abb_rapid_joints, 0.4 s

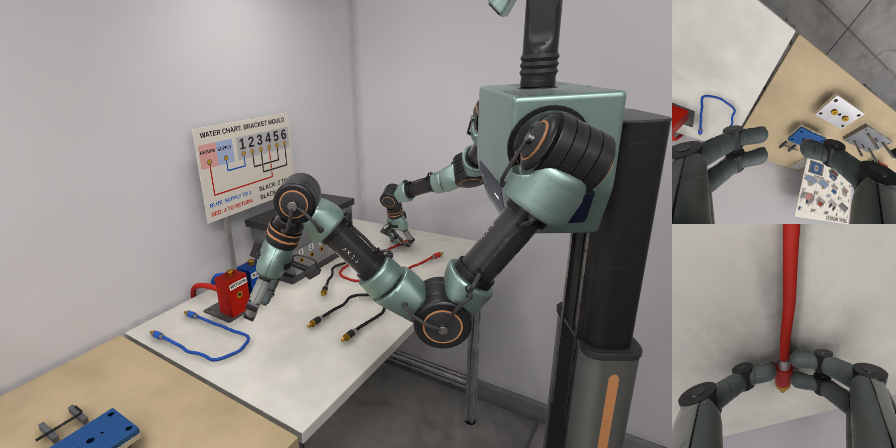R joints -2 54 58 37 -70 23, 305 -729 7, -15 -32 -93, 75 -66 10, 13, tips 0 -16 130, 12 14 131, -12 14 131. L joints 27 -3 111 -2 -112 -90, 579 219 274, 43 -2 -90, 0 100 -2, 30, tips 0 24 130, 12 -23 130, -12 -23 130. Torso joints 853. Base. Camera 313 921 689, 14 -93 -34, -99 -13 -6
T_ROB_R: MoveAbsJ [-2.3,53.7,57.7,37.0,-70.1,22.8], vmax, fine, tool0;
T_ROB_R: g_MoveTo 12.8;
T_ROB_R: Set_thumb [0.0,-16.1,129.9];
T_ROB_R: Set_index [11.5,13.8,131.0];
T_ROB_R: Set_middle [-11.5,13.8,131.0];
T_ROB_L: MoveAbsJ [27.2,-3.1,111.0,-2.1,-112.4,-90.5], vmax, fine, tool0;
T_ROB_L: g_MoveTo 30.0;
T_ROB_L: Set_thumb [0.0,24.1,129.5];
T_ROB_L: Set_index [11.5,-23.0,130.4];
T_ROB_L: Set_middle [-11.5,-23.0,130.4];
Set_torso [853.1];
Set_base [0.0,0.0,0.0];

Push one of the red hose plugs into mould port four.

T_ROB_R: MoveAbsJ [-2.4,53.7,57.6,37.0,-70.0,22.7], vmax, fine, tool0;
T_ROB_R: g_MoveTo 0.0;
T_ROB_R: Set_thumb [0.0,-2.7,120.5];
T_ROB_R: Set_index [11.5,2.6,124.4];
T_ROB_R: Set_middle [-11.5,2.2,124.0];
T_ROB_L: MoveAbsJ [27.2,-3.1,111.0,-2.2,-112.4,-90.5], vmax, fine, tool0;
T_ROB_L: g_MoveTo 30.3;
T_ROB_L: Set_thumb [0.0,25.0,129.3];
T_ROB_L: Set_index [11.5,-22.7,130.6];
T_ROB_L: Set_middle [-11.5,-22.7,130.6];
